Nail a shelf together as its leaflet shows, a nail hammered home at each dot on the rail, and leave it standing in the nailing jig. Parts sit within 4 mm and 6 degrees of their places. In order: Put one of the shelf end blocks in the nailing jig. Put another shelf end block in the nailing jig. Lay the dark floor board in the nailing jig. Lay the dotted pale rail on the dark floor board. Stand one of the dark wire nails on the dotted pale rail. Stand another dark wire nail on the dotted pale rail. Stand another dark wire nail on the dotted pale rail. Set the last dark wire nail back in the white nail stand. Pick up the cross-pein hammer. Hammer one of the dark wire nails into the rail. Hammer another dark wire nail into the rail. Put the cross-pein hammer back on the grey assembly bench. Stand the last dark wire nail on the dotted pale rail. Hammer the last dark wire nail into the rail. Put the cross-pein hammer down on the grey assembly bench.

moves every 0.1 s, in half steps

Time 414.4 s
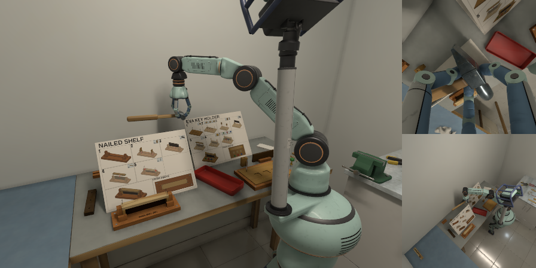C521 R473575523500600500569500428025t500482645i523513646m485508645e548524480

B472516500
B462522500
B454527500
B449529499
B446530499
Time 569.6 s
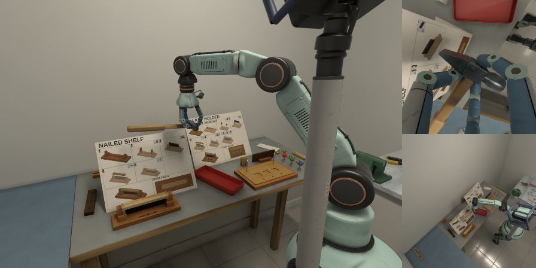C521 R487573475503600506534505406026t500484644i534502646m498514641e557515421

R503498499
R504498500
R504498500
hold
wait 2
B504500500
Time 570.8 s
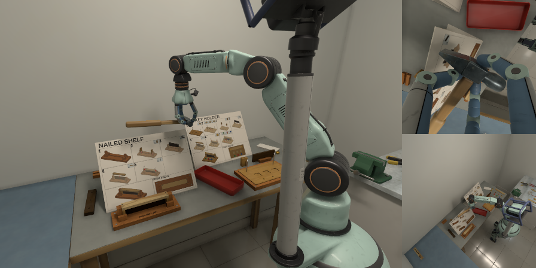C521 R479573492503600506534504406026t500484644i534502646m498514641e550515436

B561501499
B559500499
B553500500
B545501500
Rt500524485m521474473 B534501500
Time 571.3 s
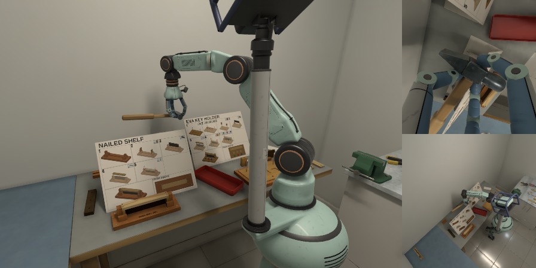C521 R466574519503600505534504406026t500484644i534502646m498513641e536515463

B520500499
hold
hold
hold
R498496499
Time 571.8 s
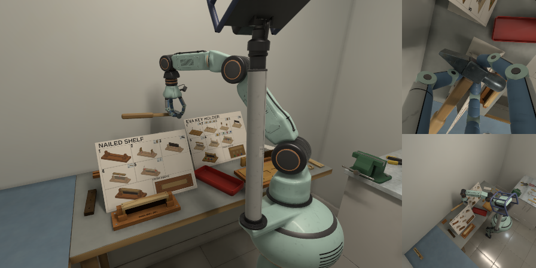C521 R466573521503600506534504406026t500484644i534502646m498513641e534515468

hold
hold
hold
hold
hold
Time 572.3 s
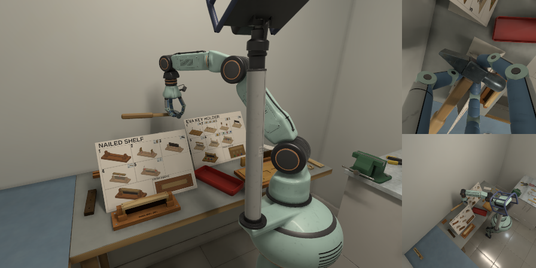C521 R465573522503600505534504406026t500484644i534502646m498513641e534515468

hold
R492520518
R484546539
R474570552502498501500
R469582554
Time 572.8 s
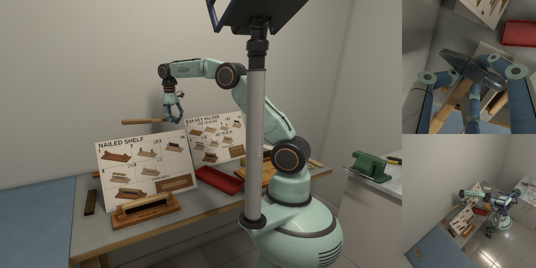C521 R461585530503600506534505406026t500484644i534502646m498513641e530521473

R468592547502498501500
R466596540
R464598535502498501500t500524486m522474472
R464600530
R471598523502498501500
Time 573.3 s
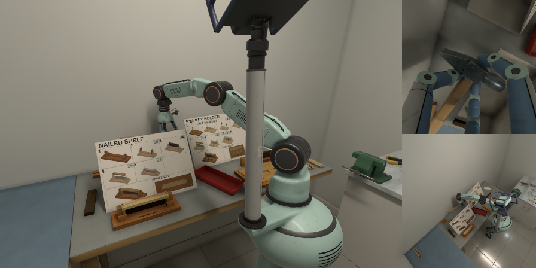C521 R453610540503600506536505407026t500484645i534502646m498513641e519540482

R482598518
R496598516502500501500
R508596512502500501500
R520584508502498501500
R533576509
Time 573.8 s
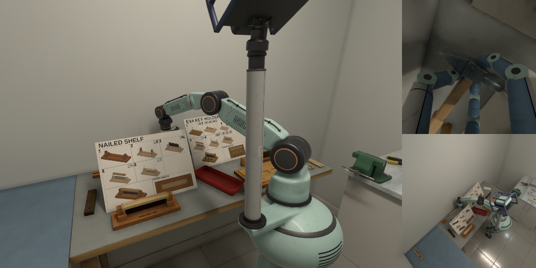C521 R453639544504600508537506407026t500484645i534502646m498513641e515551486

R544558509502500501500
R550542510
R544524509i450489470
R534512507
R519504501
